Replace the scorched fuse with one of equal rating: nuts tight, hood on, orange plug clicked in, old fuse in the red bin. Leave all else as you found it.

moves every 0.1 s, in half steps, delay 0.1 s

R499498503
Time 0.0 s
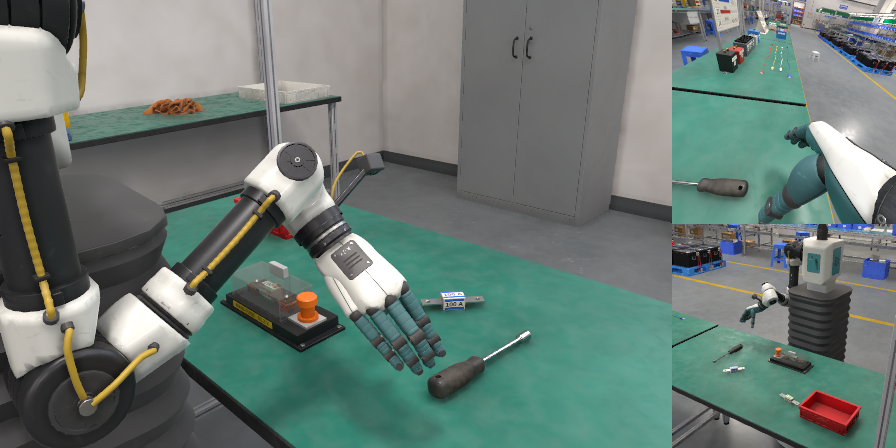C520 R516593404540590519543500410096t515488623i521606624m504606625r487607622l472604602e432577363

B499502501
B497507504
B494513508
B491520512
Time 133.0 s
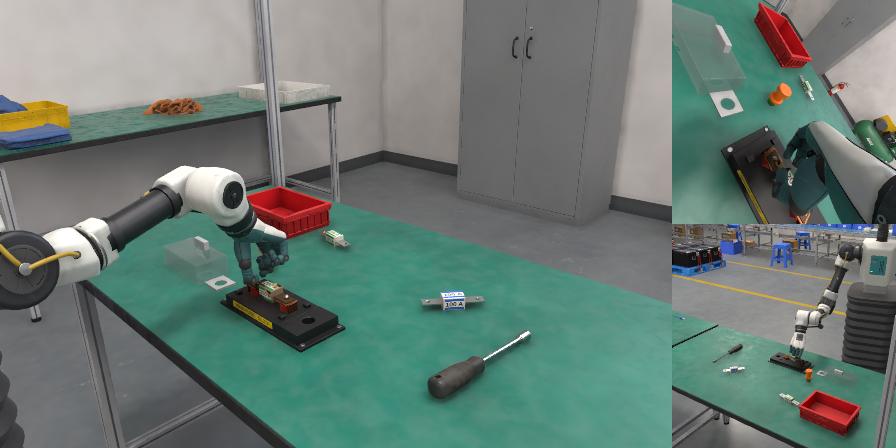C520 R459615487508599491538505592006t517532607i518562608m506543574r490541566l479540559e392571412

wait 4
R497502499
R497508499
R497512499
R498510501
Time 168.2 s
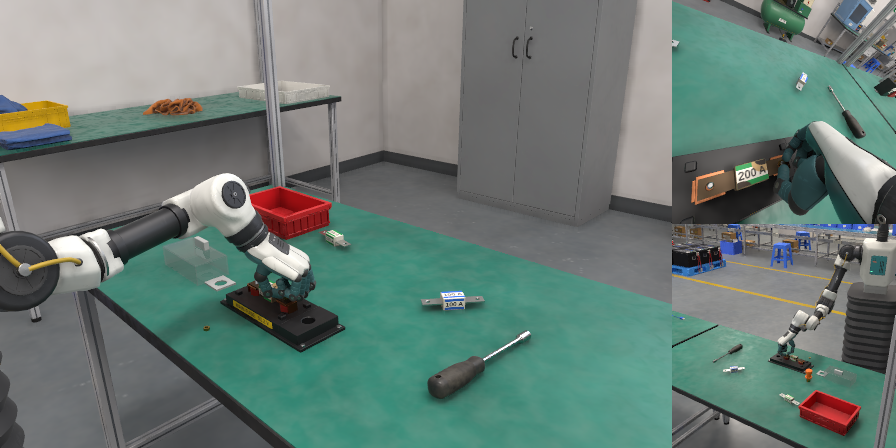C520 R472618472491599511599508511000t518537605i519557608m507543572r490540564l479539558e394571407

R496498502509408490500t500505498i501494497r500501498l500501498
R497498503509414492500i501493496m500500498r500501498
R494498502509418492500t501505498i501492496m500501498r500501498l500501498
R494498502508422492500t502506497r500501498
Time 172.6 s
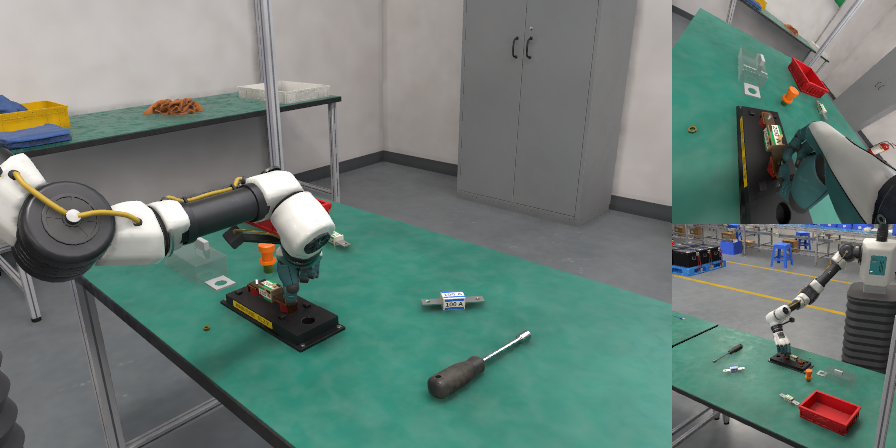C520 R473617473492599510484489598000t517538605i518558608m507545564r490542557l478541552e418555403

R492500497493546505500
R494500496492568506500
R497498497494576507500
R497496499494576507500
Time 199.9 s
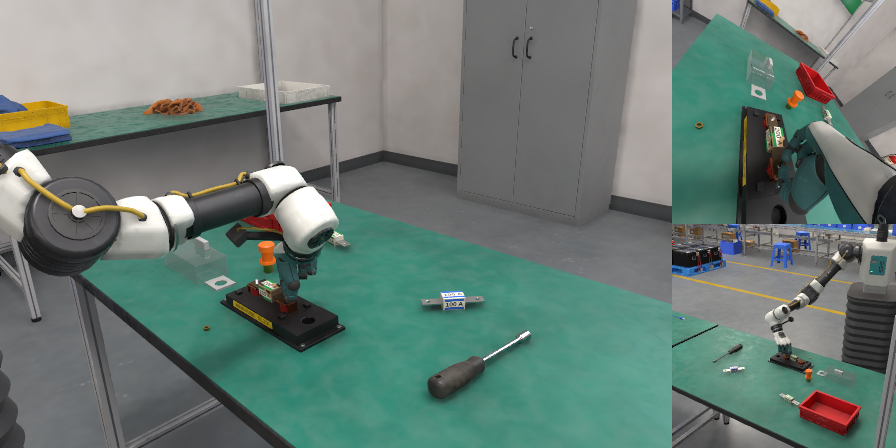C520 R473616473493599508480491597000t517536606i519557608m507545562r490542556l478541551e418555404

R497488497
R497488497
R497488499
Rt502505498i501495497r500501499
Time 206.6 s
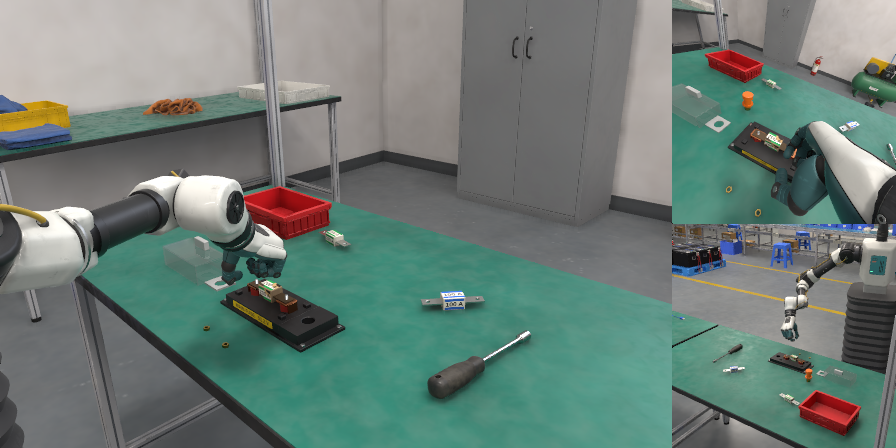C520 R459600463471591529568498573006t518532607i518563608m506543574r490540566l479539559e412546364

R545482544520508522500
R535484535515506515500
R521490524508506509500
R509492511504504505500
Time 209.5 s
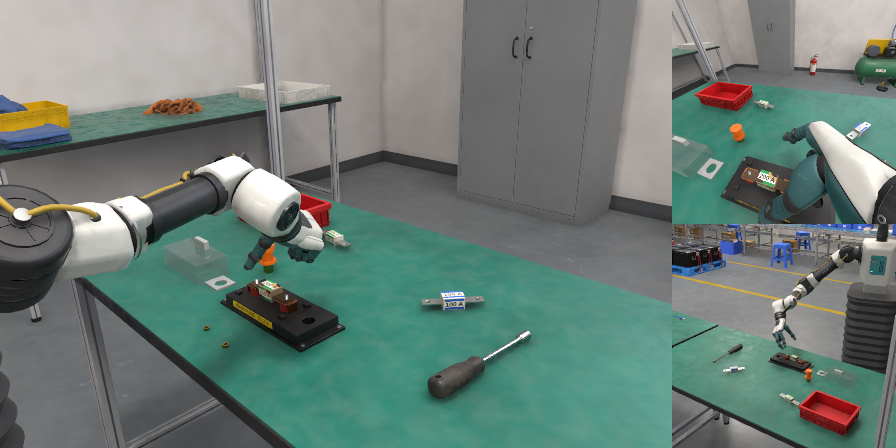C520 R470596474459579546574500567096t515488623i523602626m506606625r490540566l479539559e416550378

R488536512t500518502i500491500m500488500
R484552518m500488500
R482558519i501494499m501488500
R483550516500500500500t500509499i501493499m501488500
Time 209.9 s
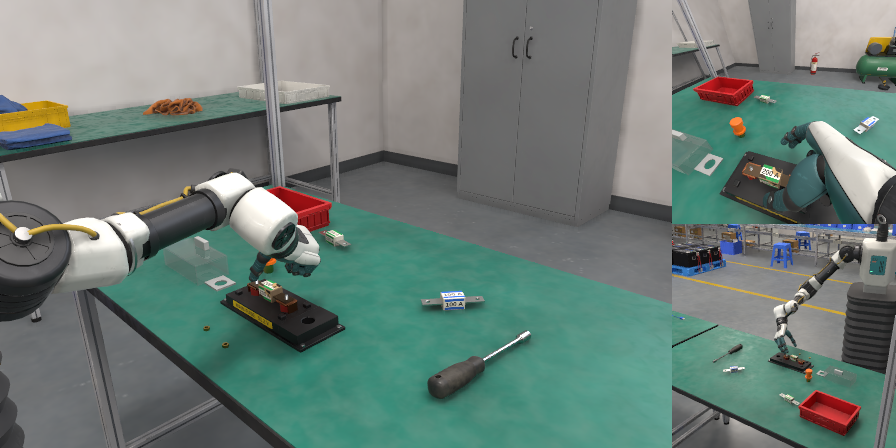C520 R468605477459579546574500567074t515504625i523592626m506595625r490540566l479539559e413555382

R488534512t500511499i500490499m500488500
R491524508t500505500i500490500m500488500
R492518506t500504500i500495500m500495500
R493516505t500503500i500495500m500496500
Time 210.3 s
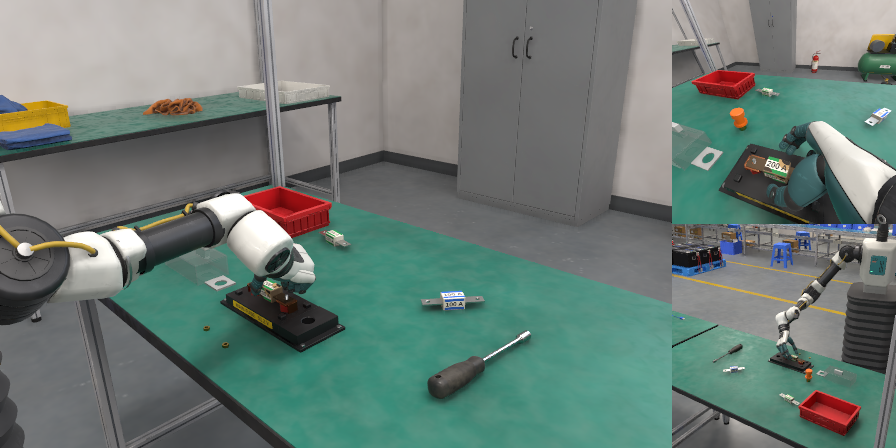C520 R466613479458579546574500567052t515513624i524582625m506580625r490540566l479539559e409560388

R495512504t500502500i500499500m500499500r500500499
R494506502t500508499i500496499m500495499r500501498l500500498
R496500502t500502500i500498500m500498500r500501500l500499500
Rt500508499i500495500m500496499r500500499l500500499
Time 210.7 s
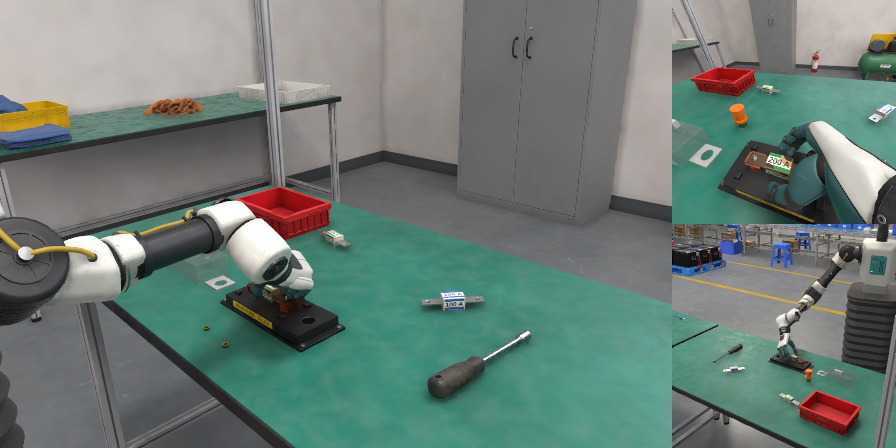C520 R465616480459579546574500567043t515519624i524578625m506576625r490540565l479539558e407561389

Rt500503501m500496501r500500501l500500501
Ri500495500
Rt500502500i500495500m500496500
Rt500504500i500496500m500494500
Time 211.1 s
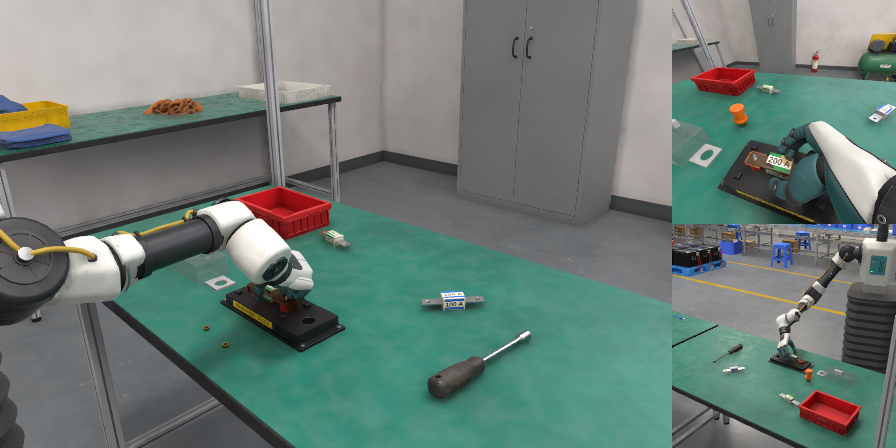C520 R465616480459579546574500567035t515522625i524573625m506572626r490540566l478539559e407561390

Rt500504500i500496500
Rt500504500i500496500m500495500
Rt500504500i500496500m500499500
Rt499504500i500495500
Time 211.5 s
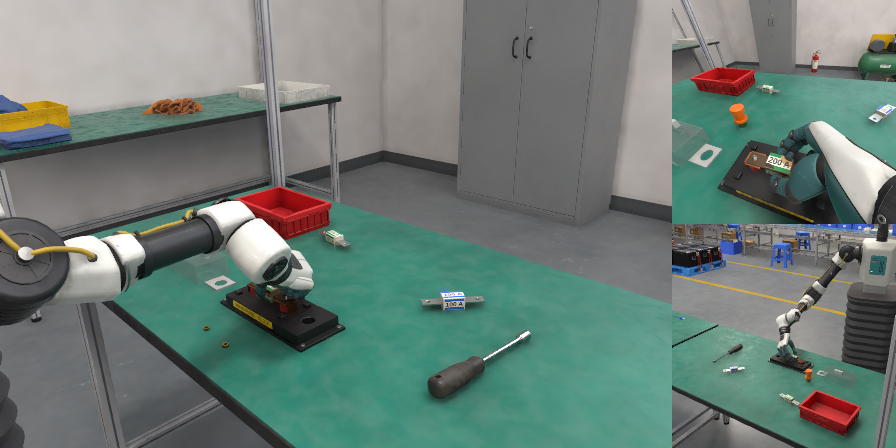C520 R465616480459579546574500567025t516527624i524567625m506567626r490540566l478539559e407561390

Rt499501500i500501500
Rt500505498i499498499m500495498
Rt501512496i499494498m500492497r500500497l501500498
Rt502516495i499491498m499490497
Rm499491497r500500497l501501497
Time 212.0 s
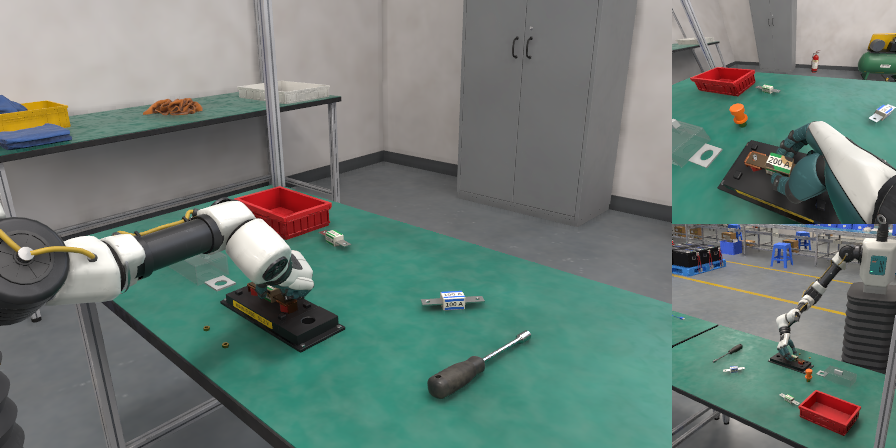C520 R465616480459579546574500567022t515530624i524566625m507566625r490540564l479539558e407561390

Rt501515496r500500497
Rr500500497l501500498
Rr500500497l500500498
hold
Rr500501497l500500498
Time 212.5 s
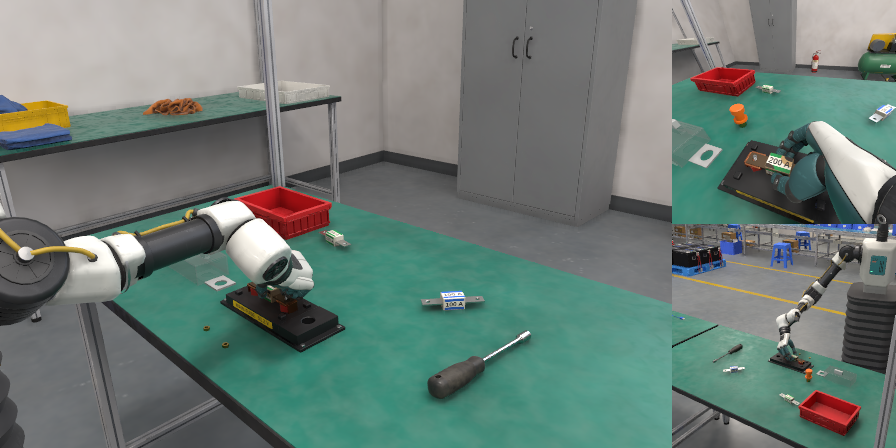C520 R465616480459579546574500567021t515530624i524566625m506566625r490540560l479540554e407561390

hold
R497496499r500501498l500501498
R497496497
Rr499501498
hold
Rt501514496r499501499l500501499
hold
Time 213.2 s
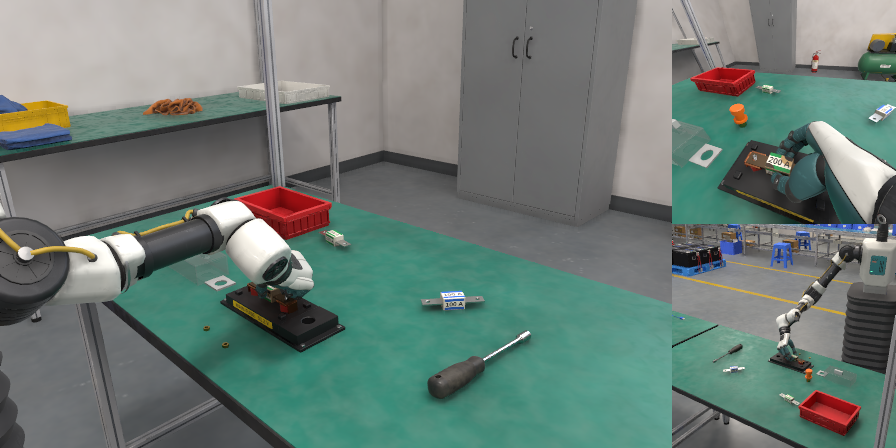C520 R465616480459579546574500567021t515530624i524566625m506566625r490542556l478541552e407561389

R497490499
R497482499
R498470501
R499462503500502500500
R504446514497506499500
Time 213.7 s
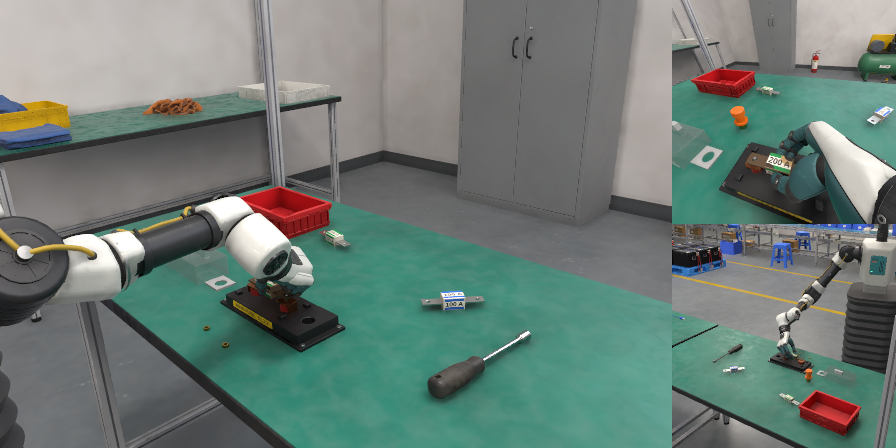C520 R465613480459579546574500567021t515530624i524566625m506566625r489542556l478542551e408561388

R512422528496510495500
R524420551494512496500
R537448571494514496500
R546474587494516496500
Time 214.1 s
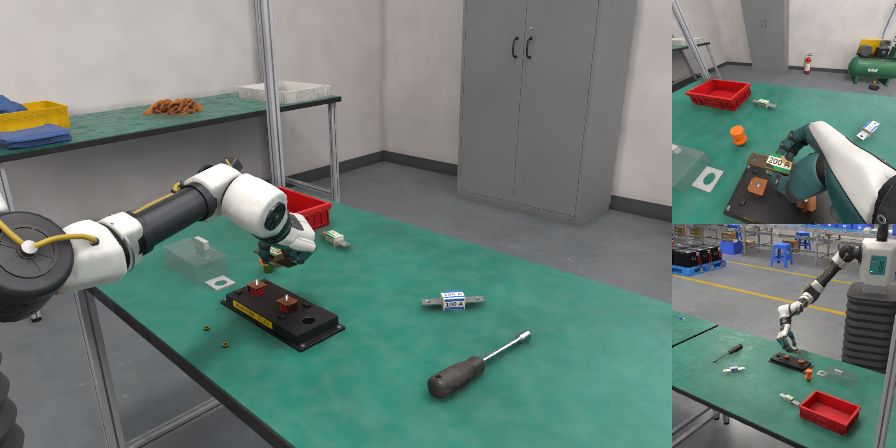C520 R468599486463581546578500562021t515530624i524566625m506566625r489542556l478542551e410560391

R548490593494514496500
R549494594494514496500
R548496593493514494500
R544496588495512493500
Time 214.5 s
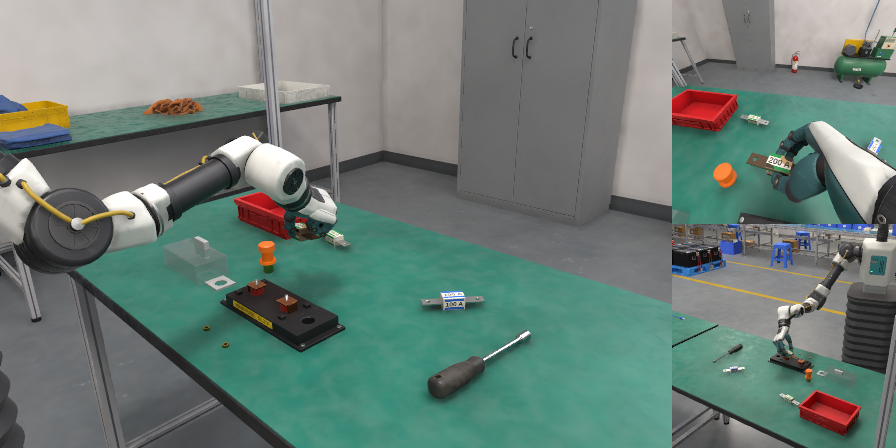C520 R480597505470584546585501553021t515530624i524566625m506566625r489542556l478542551e410559419

R537494578495510493500
R529494564496510495500
R519496544497508497500
R510498524498504496500
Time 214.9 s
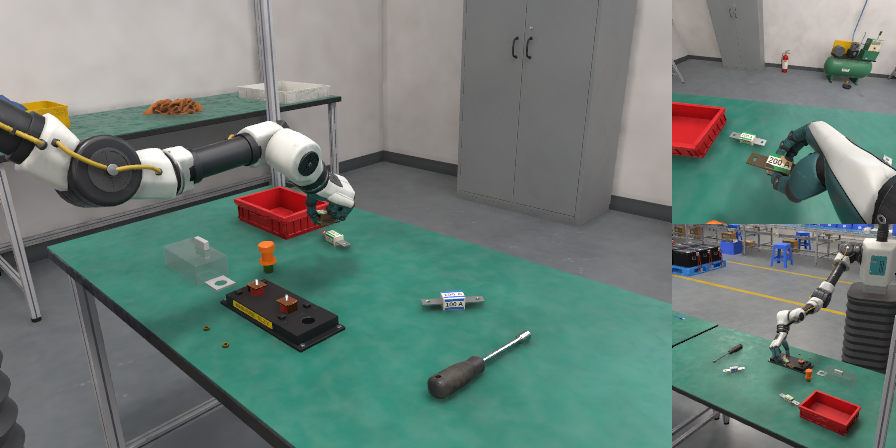C520 R489596522476586545589501546021t515530624i524566625m506566625r489542556l478542551e413546442

R504496509
hold
hold
hold
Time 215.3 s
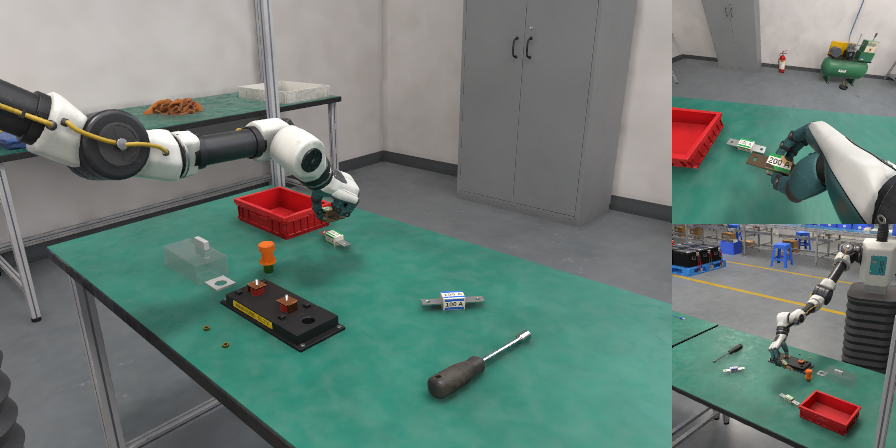C520 R491597526477586545589500545021t515530624i524566625m506566625r489542556l478542551e414541448

hold
hold
R495494498
hold
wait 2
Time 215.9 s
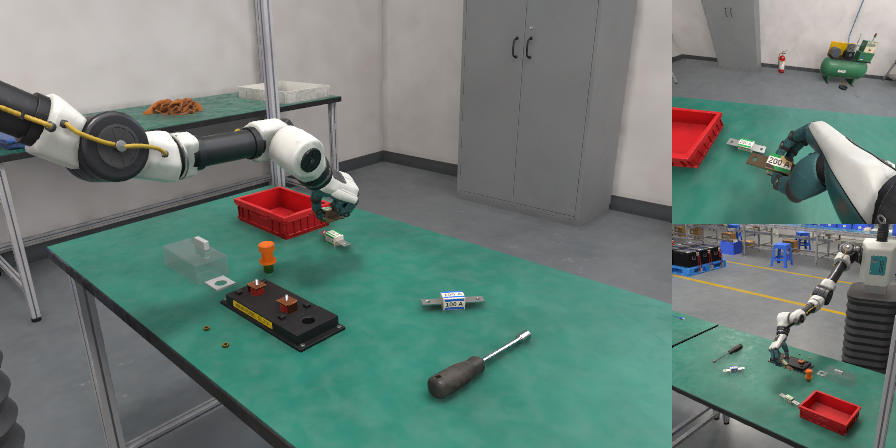C520 R491597526478587545589500545021t515530624i524566625m506566625r489542556l478542551e414541447

B501501502
B508504509
B517509521
B525515532
R496502510 B532519540
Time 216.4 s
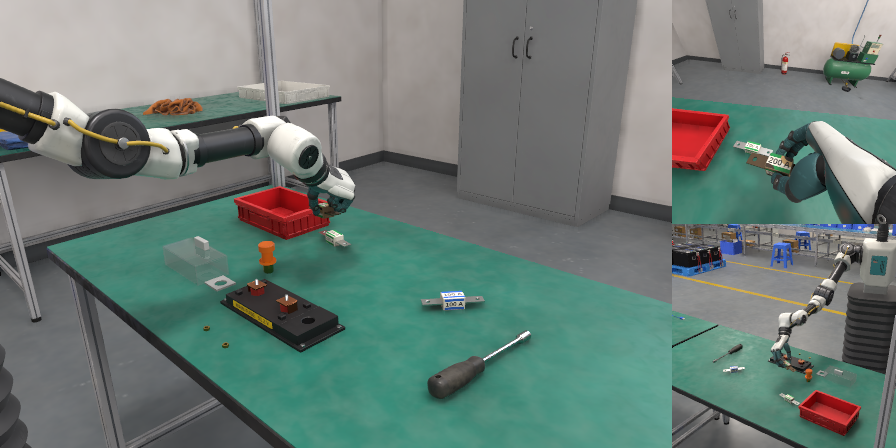C520 R488596533476586545588499547021t515530624i524566625m506566625r489542556l478542551e414541454

B536521544
B538522546
B535521544
B530518539
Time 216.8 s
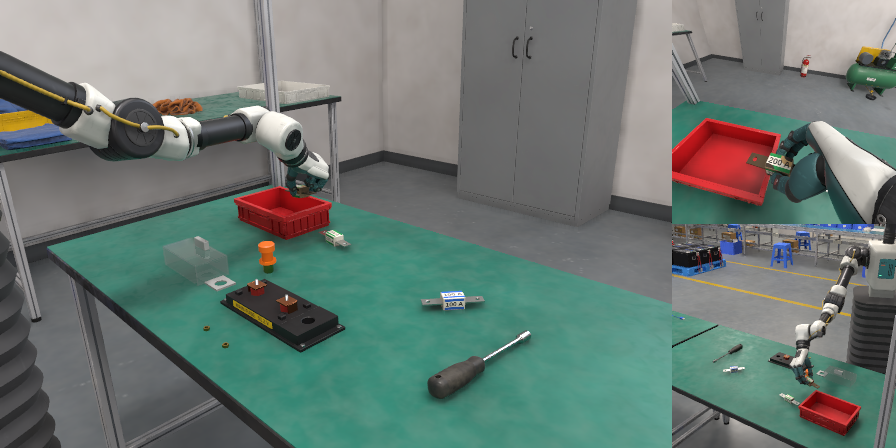C520 R472597574471587540581500559021t515530624i524566625m506566625r489542556l478542551e409542484

B523513530
B515508519
hold
Rt500514496i499491497r500501500
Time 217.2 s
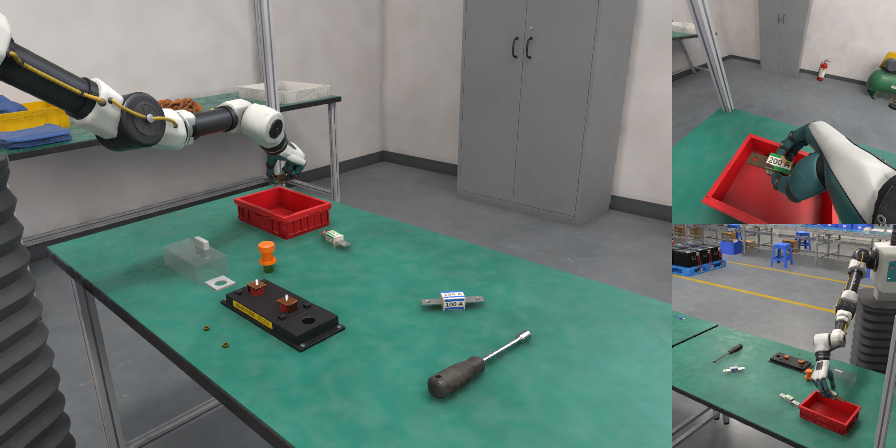C520 R458597599467587538575500566021t515530624i524566625m506566625r489542556l478542551e404542503

hold
hold
hold
hold
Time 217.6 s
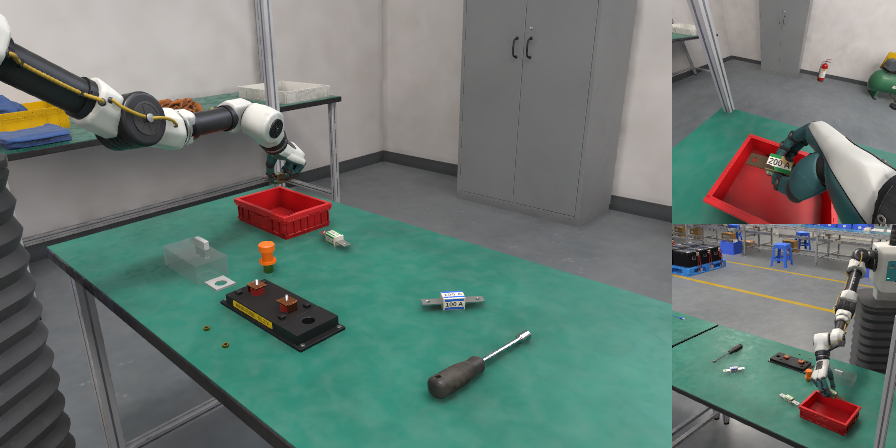C520 R459596598467586538575500566021t514529624i524565625m506565625r490543556l478542551e404542503

hold
hold
hold
R497494497t502515496i499493498
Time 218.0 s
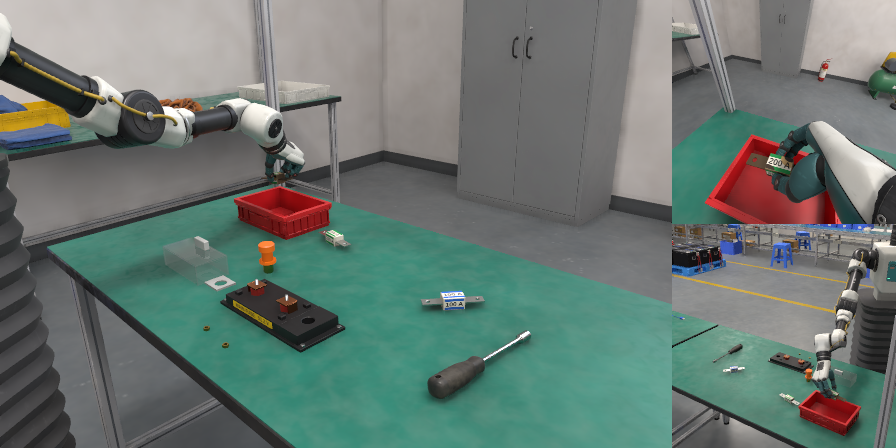C520 R458597599467587538575500566021t514529624i524565625m506565625r490543556l478542551e404542504

hold
R496492500e501514497
Re503530492
Re503540492
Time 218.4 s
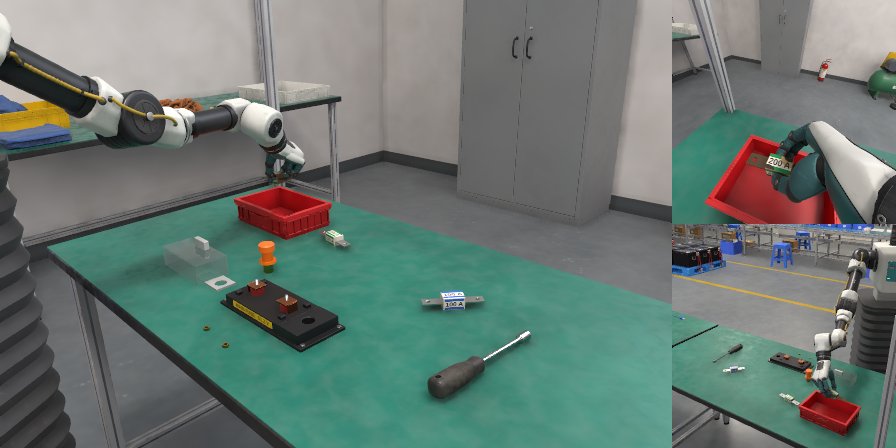C520 R458596599467586538575500566021t515529624i523565625m506565625r490543556l478542551e404542504

Re506538493
Re507540495
Re507544495
Re507544497
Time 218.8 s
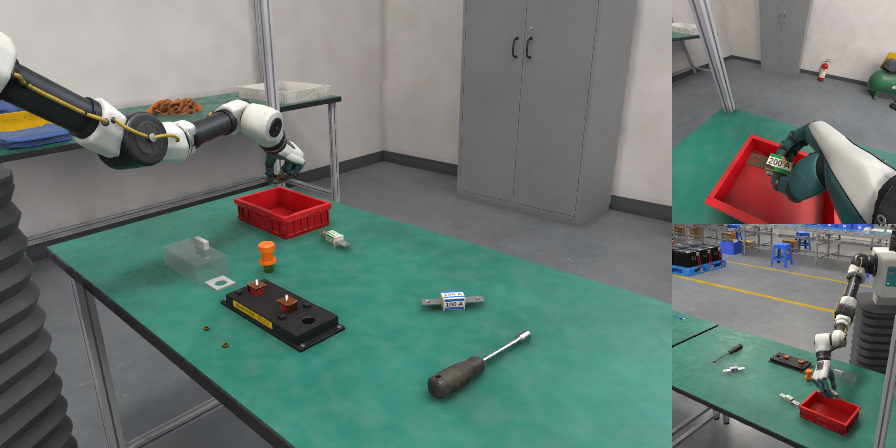C520 R458597599467587538575500566021t515529624i523565625m506565625r490543556l478542551e404552502

Re508542499
Re508538499
Re509534501
Re507528501
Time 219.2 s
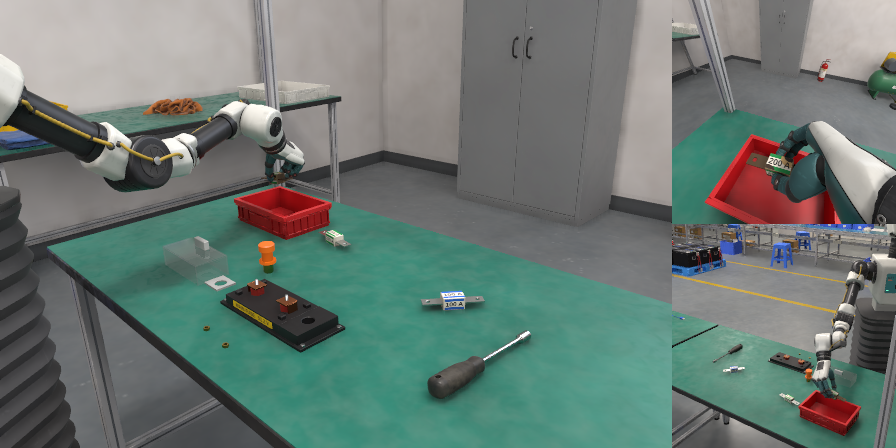C520 R458597599467587538575500566021t515529624i523565625m506565625r490543556l478542551e405562501

R499494498e507522501
R497496497t503515495e505516502
R497498497e503508501
hold
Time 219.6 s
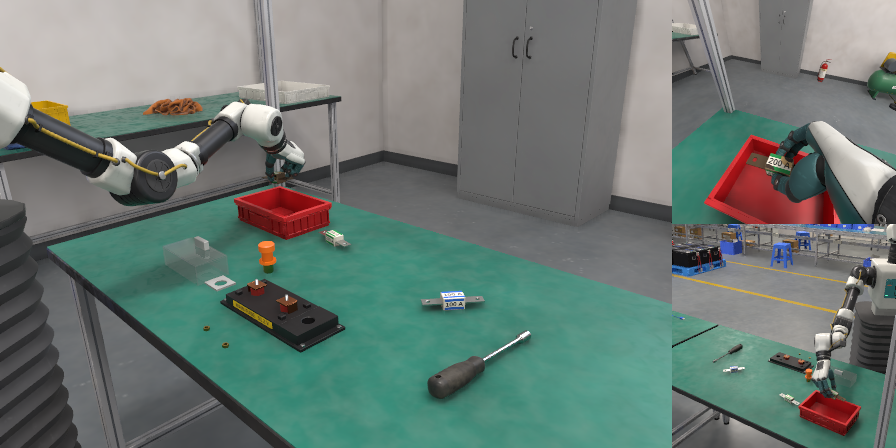C520 R458596599467587538575500566021t515529624i523565625m506565625r490543556l478542551e406568501

R497496499
hold
hold
hold
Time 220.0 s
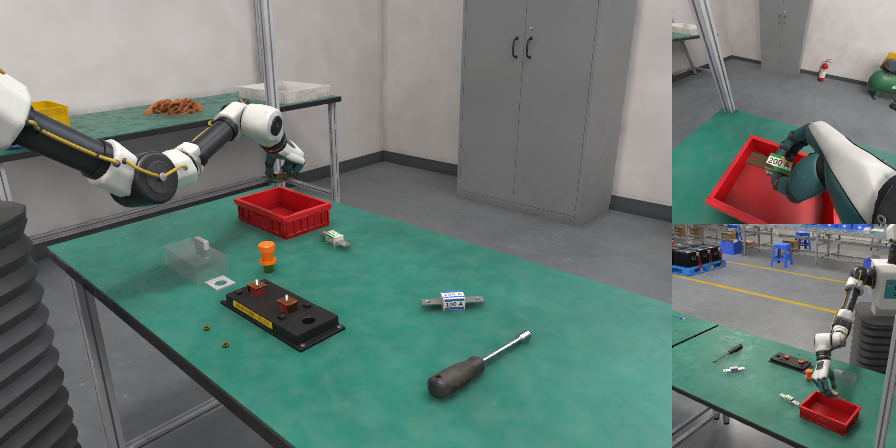C520 R458596599467587538575500566021t516529624i523565625m506565625r490543556l478542551e406568501

hold
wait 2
R498516496
R500538496
R500564496500502500500
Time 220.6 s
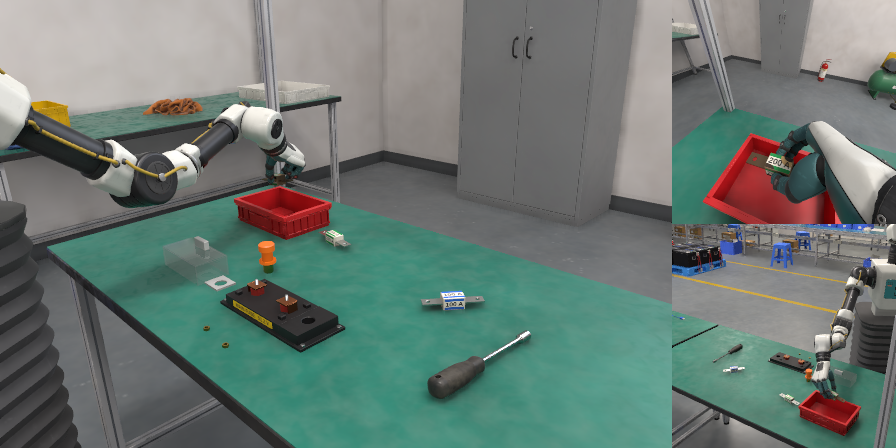C520 R458599599467587538575500566021t516529624i523565625m506565625r490543556l478542551e406569501

R501574497
R499572498
R499556498t501515496i499492498
R497538497
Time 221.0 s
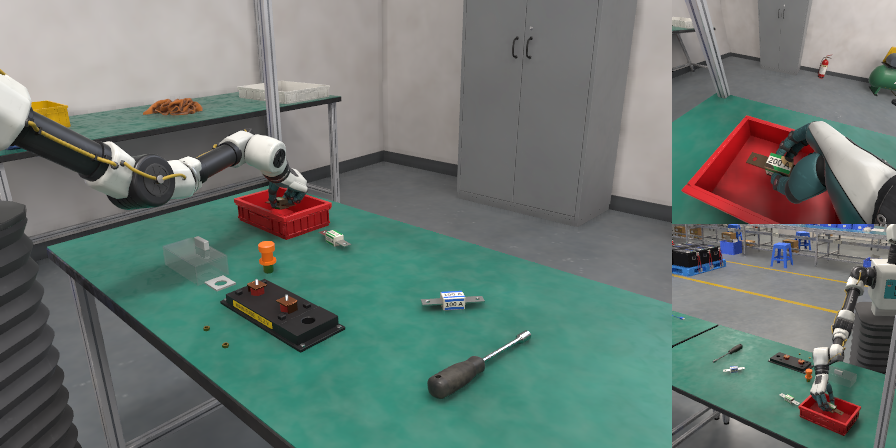C520 R459615599467586538576500566021t516529624i523565625m506565625r490543556l478542551e405569501

R497524497
R497518499
R497512499
R497506497
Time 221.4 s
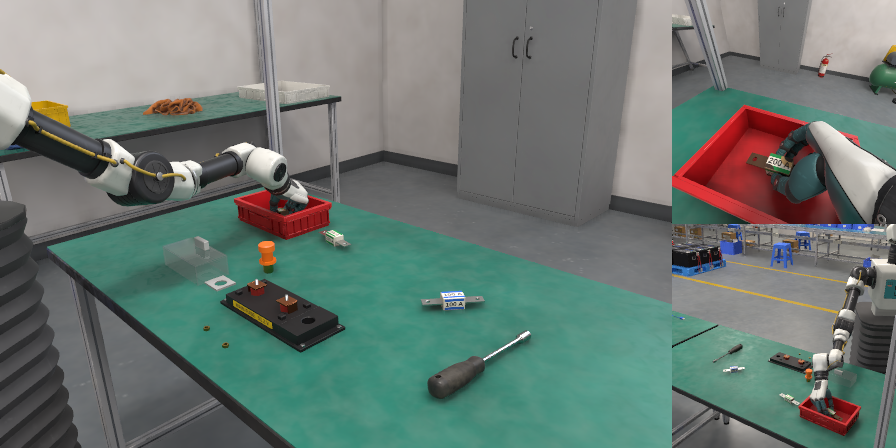C520 R459621599467586538576500565021t515529624i523565625m506565625r490543556l478542551e404568503

R497498497
hold
hold
Rt500512497i499494498m500495498
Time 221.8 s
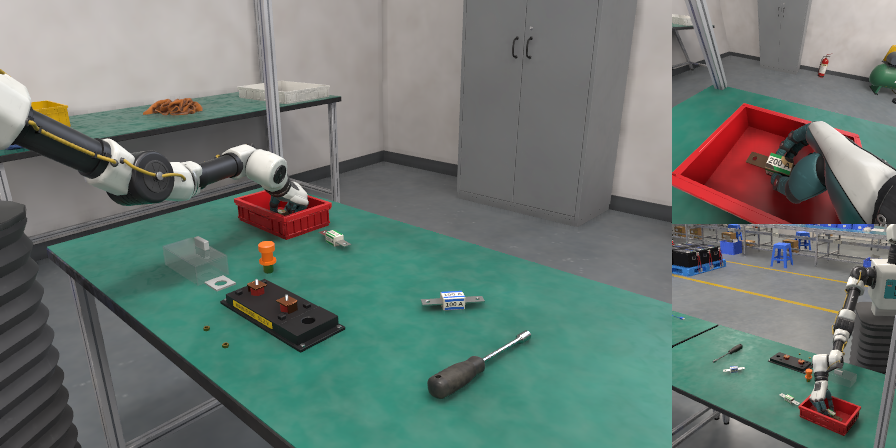C520 R459622598467586538576500565021t515529624i523565625m506565625r490543556l478542551e404568503

Rt500504499i500498499m500498499
Rt500499500i500501500m500501500
Rt500497500i500503500m500503500
Rt500495500i500505500m500505500
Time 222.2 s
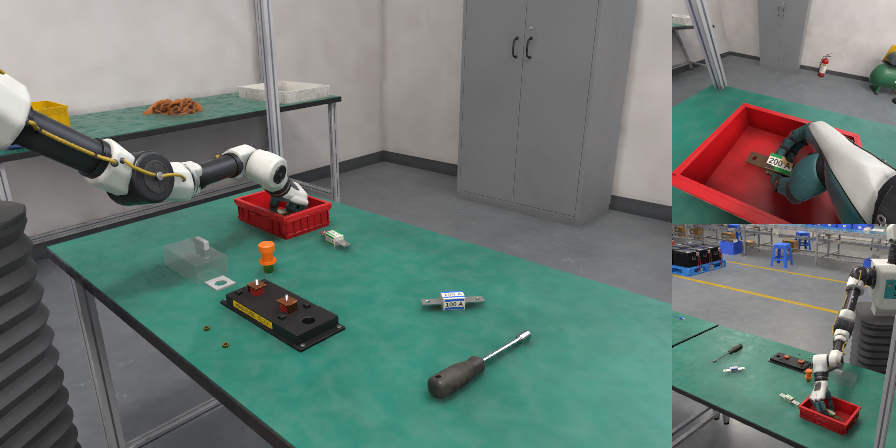C520 R459622598467586538576500565024t515527624i524566625m506566625r490543556l478542551e404568503

R497496499t500493500i500507500m500507500r500498503l501498502
Rt500495500i500505500m500505500r500499503l501497503
Rr500498507l500498505
Rl500499504
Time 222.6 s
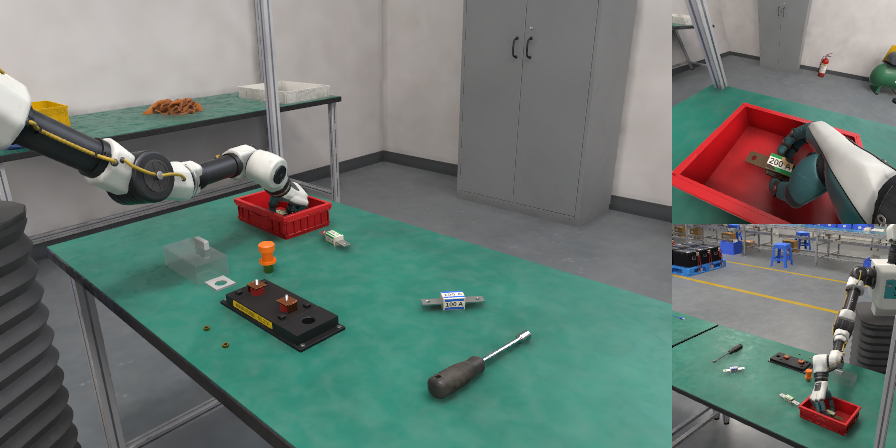C520 R459622599467587538576500565037t515521624i523573625m506573625r490542559l479539554e404568503

Rr500500504
Rr500500502l501500502
Rr500500502l501500502
hold
R497492497l500500501
R497472497r500500501l500500501
